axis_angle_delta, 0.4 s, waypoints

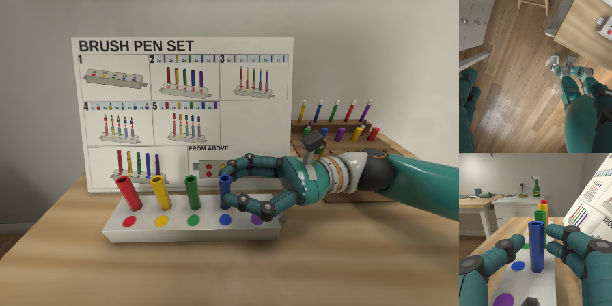R 348 -110 80, 26 97 -2, 97 -26 2, 24, tips 0 -21 146, 12 20 147, -12 21 147. L 314 358 418, 0 -1 -100, 1 -100 1, 126, tips 0 75 145, 12 -74 147, -12 -74 147. Base. Head -24 37. Camera 188 -35 279, 73 -33 -60, -41 -91 0

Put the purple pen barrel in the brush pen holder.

right position: -0.5 -1.9 0.4; gripper: 2.6; thumb: 0.0 -0.1 0.0; index: 0.0 0.0 0.0; middle: 0.0 0.0 0.0
left position: 0.0 0.0 0.0
base: 0.0 0.0 0.0
